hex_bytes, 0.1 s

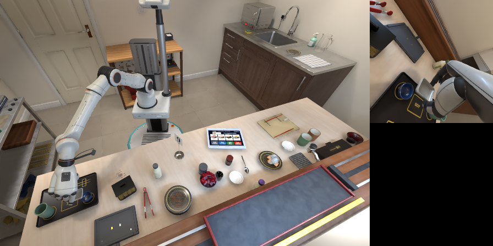R -588 876 322, -36 92 -12, 34 1 -94, 31, tips 22 30 176, 21 101 178, 9 64 89, -14 61 80, -31 59 73. Base. Camera 985, 0 72 70, 100 0 0

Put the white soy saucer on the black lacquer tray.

7547C78C47F78047E9E29800800800800800800800800800800800800800800800800800800
